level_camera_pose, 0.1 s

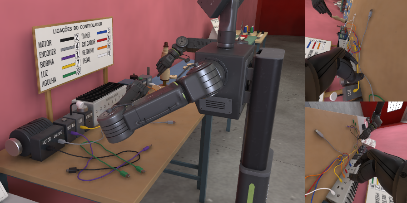R 46 428 1673, -55 81 18, -31 0 -95, 14, tips 12 21 104, 13 58 105, 6 36 62, -8 34 55, -18 33 50. L -103 535 1321, -47 88 10, -17 2 -98, 19, tips 13 -18 104, 13 -61 105, 5 -37 62, -8 -34 55, -18 -33 50. Base. Camera 652, 1 33 94, 100 -2 0
R512607668445581518469500405014t500500500i500500500m500500500r500500500l500500500 L474634580453588510483502402019t500500500i500500500m500500500r500500500l500500500 B500500500

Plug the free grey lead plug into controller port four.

R512607668445581518470500405014i500499500l501500499 L487635593457590508488503401018t501501500
